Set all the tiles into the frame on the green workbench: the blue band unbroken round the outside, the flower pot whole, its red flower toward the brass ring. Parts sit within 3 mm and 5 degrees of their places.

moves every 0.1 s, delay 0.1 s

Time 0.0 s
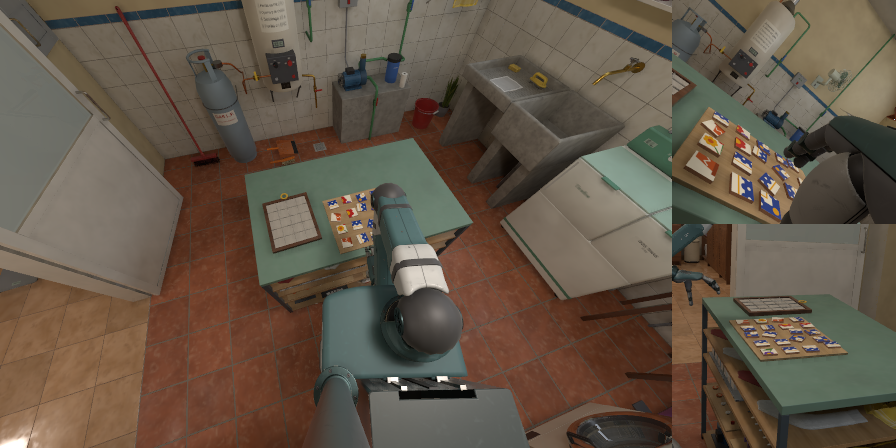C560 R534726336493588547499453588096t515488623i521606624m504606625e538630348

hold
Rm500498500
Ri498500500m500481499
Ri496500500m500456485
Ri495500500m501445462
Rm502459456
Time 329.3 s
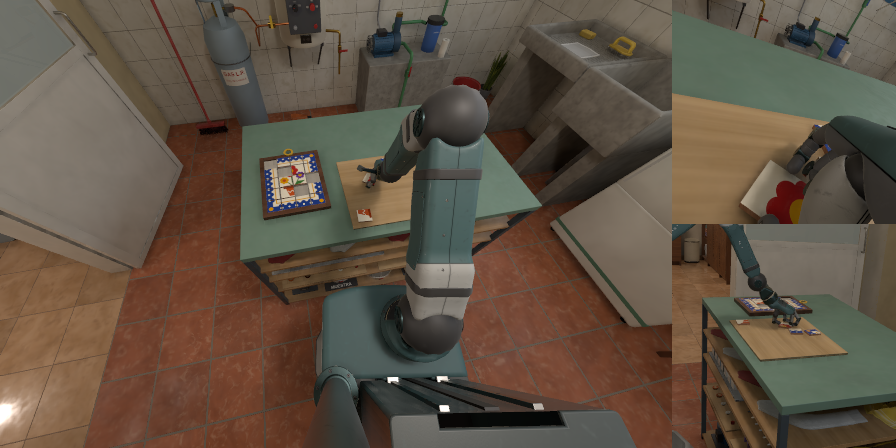C560 R535675408475596509532500595029t517517609i517577609m506545562e542552327

Rt499518494i502483494
R499499500t499510498i501491498
R500497500t501500500i501500500
R500497500
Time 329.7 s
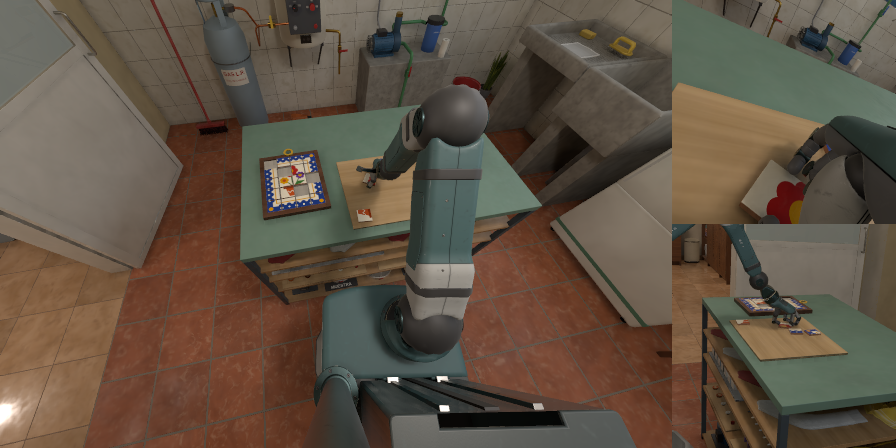C560 R534675408478597507528500596029t517517609i516577609m506545562e542551327

R500498500
R500500500
R500502500t499500499i499501501m500499504
R500503500t499499499i499502501m500499505
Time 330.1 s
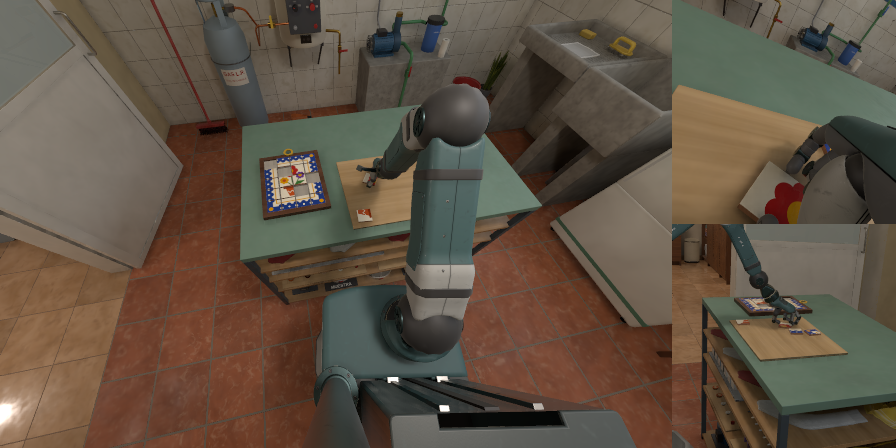C560 R534675408478597507528500596029t518517609i517577609m506545562e542551326

R500503500m500499505
hold
hold
Rt499503498i499501499m500500507
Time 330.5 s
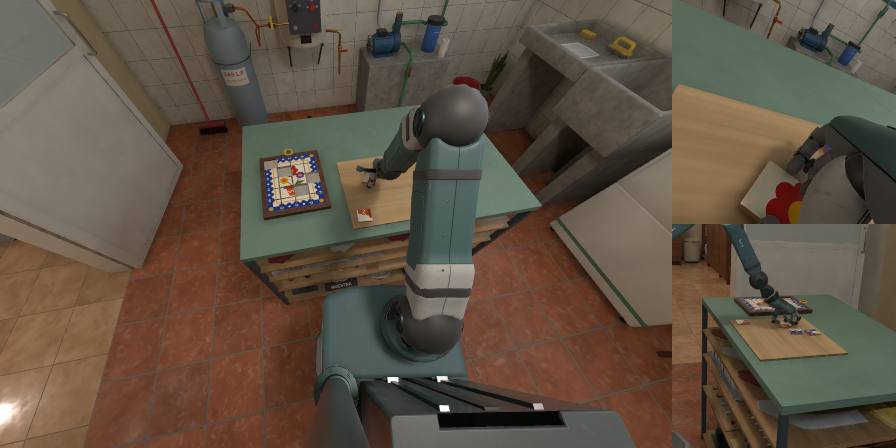C560 R534675408478597507528500596030t517516608i516578609m506543568e542552327

Rt498499500i499501500m500500506
Rt499502500i500497499m500500503
Rt500503500i501495498
Rt500504498m500500498
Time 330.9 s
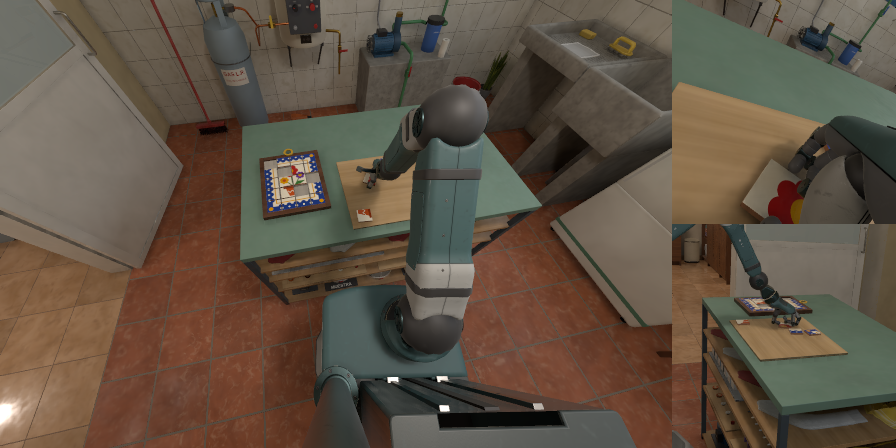C560 R534675408478597507528500596029t516516608i516577608m506543573e542552327

Rt500504498
Rt500505499
Ri501495499m500500499
Rt500505498i501494498m500500498
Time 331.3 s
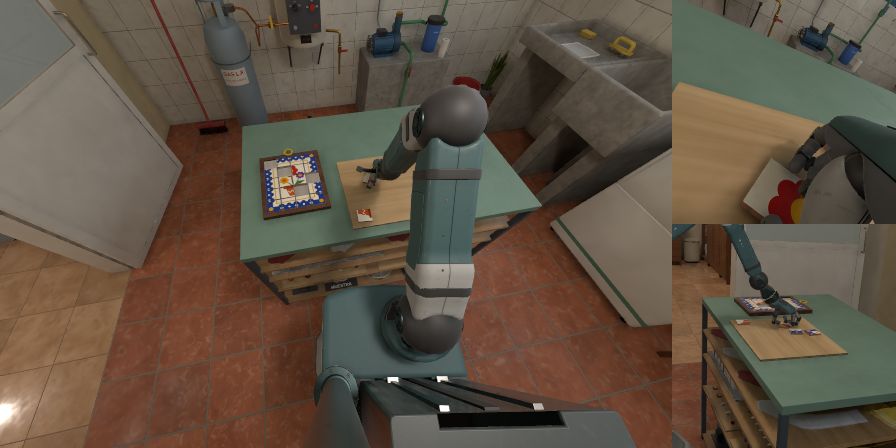C560 R534675408478597507528500596028t516517607i516578608m506543572e542552327

hold
R500499500t501507498i501493498
R500498500
R500497500t500507498i501491497m500500499
